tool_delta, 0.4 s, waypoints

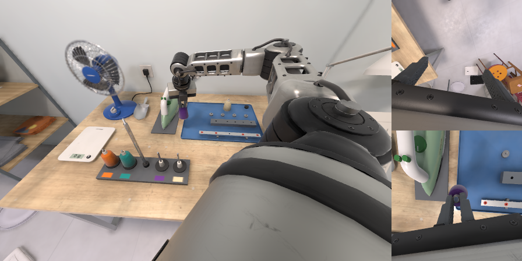R -62 353 526, -6 95 31, 98 0 20, 14. L -510 125 -139, 0 100 0, -63 0 -78, 110. Base. Head -51 45. Camera 522, 0 71 71, 100 0 0

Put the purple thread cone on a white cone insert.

R396430421500499500486 L500500500 B500500500
